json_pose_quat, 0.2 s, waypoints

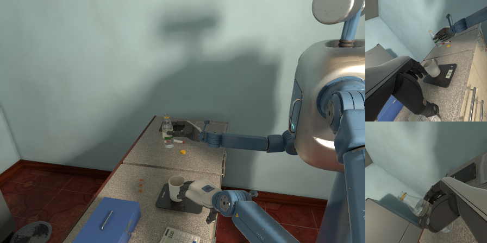R 775 -336 164, 94 34 -1, 34 -94 0, 51, tips 21 31 176, 29 103 178, 5 103 177, -18 102 172, -39 103 155. L 501 195 127, 26 -23 -94, -70 63 -35, 107, tips 21 -2 177, 30 -131 178, 6 -131 178, -18 -132 173, -39 -134 152. Camera 371 963 903, 21 -87 -45, -97 -23 -3
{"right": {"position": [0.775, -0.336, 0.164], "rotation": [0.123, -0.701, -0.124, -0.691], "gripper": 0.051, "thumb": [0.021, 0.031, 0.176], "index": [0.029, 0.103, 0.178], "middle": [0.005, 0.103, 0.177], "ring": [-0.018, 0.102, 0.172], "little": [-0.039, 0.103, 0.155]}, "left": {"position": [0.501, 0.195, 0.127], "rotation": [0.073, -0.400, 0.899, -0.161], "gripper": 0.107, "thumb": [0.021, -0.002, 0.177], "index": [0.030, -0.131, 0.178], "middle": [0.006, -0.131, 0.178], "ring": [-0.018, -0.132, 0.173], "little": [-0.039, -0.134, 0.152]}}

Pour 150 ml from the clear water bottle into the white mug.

{"right": {"position": [0.776, -0.335, 0.167], "rotation": [0.124, -0.699, -0.126, -0.693], "gripper": 0.036, "thumb": [0.023, 0.053, 0.171], "index": [0.029, 0.091, 0.175], "middle": [0.006, 0.097, 0.176], "ring": [-0.018, 0.100, 0.172]}, "left": {"position": [0.501, 0.195, 0.126], "little": [-0.039, -0.134, 0.153]}}
